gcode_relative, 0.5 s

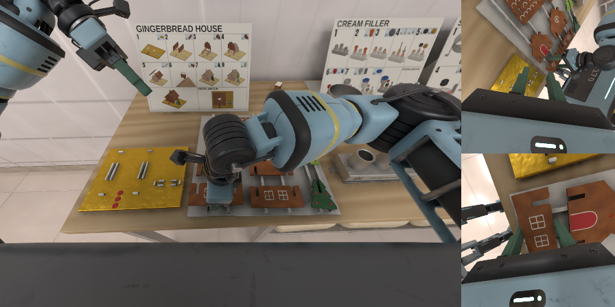R 342 42 45, 1 18 -98, 100 3 2, 59. L 523 201 229, -23 -56 -79, -77 -39 50, 36. Base. Head 0 54. Camera 190 1 432, 59 0 -81, 0 -100 0

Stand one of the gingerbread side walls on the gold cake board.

T1 G91 G1 X50.1 Y31.8 Z42.8 A-3.1 B-20.5 C18.4 S48.7
T2 G91 G1 X-1.1 Y-54.4 Z-33.9 A7.8 B11.1 C-7.7 S35.7
